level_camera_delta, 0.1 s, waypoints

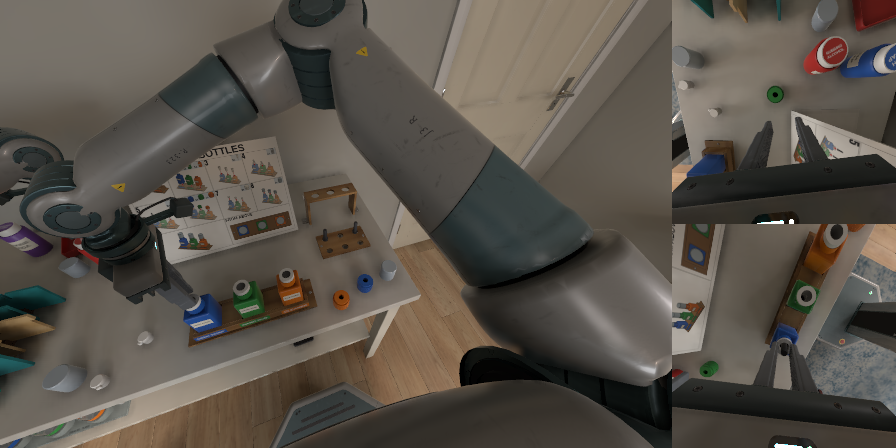R -298 434 196, 0 100 0, 55 0 -84, 21. L -509 456 331, 0 100 0, -48 0 88, 42. Base. Camera 1383, 1 74 67, 100 -1 0

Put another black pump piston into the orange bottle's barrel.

R502478500501500500500 L522499506 B500500500
